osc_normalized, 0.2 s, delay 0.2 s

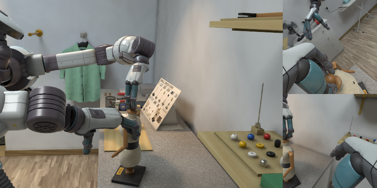R 680 -447 323, 9 52 -85, 88 35 31, 119, tips 21 -14 152, 30 130 154, 6 130 155. L 714 -110 340, 1 0 -100, 6 100 0, 23, tips 22 -36 153, 34 -79 155, 9 -80 155. Base. Camera 803 -1164 660, -5 97 -25, 100 7 5

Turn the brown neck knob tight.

[0.000, 0.000, 0.000, 0.000, 0.000, 0.000, -1.00, 0.000, 0.000, 0.000, 0.000, 0.000, 0.000, 0.000, 0.000, 0.000, -0.002, 0.000, 0.000, -0.004, -0.001, 0.380, 0.59, 0.000, 0.006, -0.003, 0.000, -0.006, 0.000, 0.000, -0.007, 0.002, 0.000, 0.000, 0.000]
